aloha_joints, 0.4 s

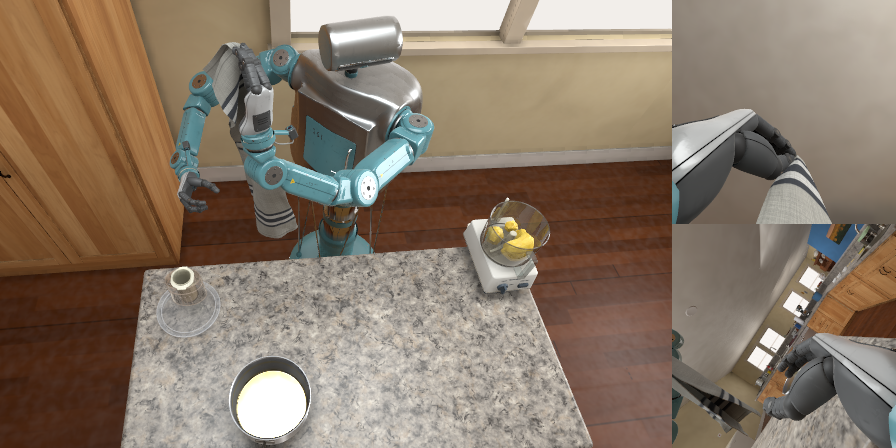R joints 54 53 -72 88 17 37 146, 510 -132 250, -17 96 21, 99 17 0, 44, tips 15 18 124, 21 76 125, 4 77 125. L joints 96 4 -35 49 24 48 96, 496 61 799, -29 -77 57, -20 -53 -82, 0, tips 17 -44 122, 22 -55 126, 8 -51 125. Torso joints 414. Camera 975 607 1289, -49 -31 -81, -61 79 7
[1.668, 0.069, -0.604, 0.864, 0.418, 0.846, 1.675, 0.00, 0.017, -0.044, 0.122, 0.022, -0.055, 0.126, 0.008, -0.051, 0.125, 0.941, 0.917, -1.258, 1.531, 0.300, 0.643, 2.552, 0.45, 0.015, 0.018, 0.124, 0.021, 0.076, 0.125, 0.004, 0.077, 0.125, 0.414]

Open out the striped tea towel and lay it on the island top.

[1.666, 0.071, -0.603, 0.872, 0.419, 0.841, 1.674, 0.00, 0.020, -0.074, 0.106, 0.019, -0.030, 0.113, 0.005, -0.040, 0.119, 0.835, 0.937, -1.169, 1.678, 0.363, 0.501, 2.425, 0.43, 0.015, 0.021, 0.124, 0.021, 0.073, 0.125, 0.004, 0.076, 0.125, 0.414]
